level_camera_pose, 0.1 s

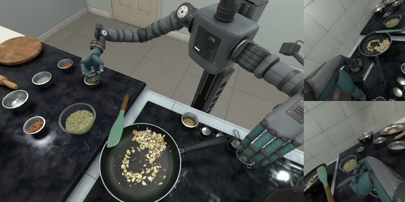R -223 536 515, 45 43 -78, -86 -2 -50, 0, tips 18 36 106, 19 53 108, 6 44 67, -10 41 61, -21 40 55. L 272 381 179, 0 100 0, 82 0 57, 96, tips 15 12 123, 21 -106 124, 4 -106 125, -13 -107 122, -28 -104 102. Camera 628, 2 80 59, 100 -3 0
R444634379545543422414498450000t500500500i500500500m500500500r500500500l500500500 L568595295500600500582500557096t500500500i500500500m500500500r500500500l500500500

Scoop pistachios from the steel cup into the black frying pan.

R445637378540555427414496449000t500503499i500498498l501499500
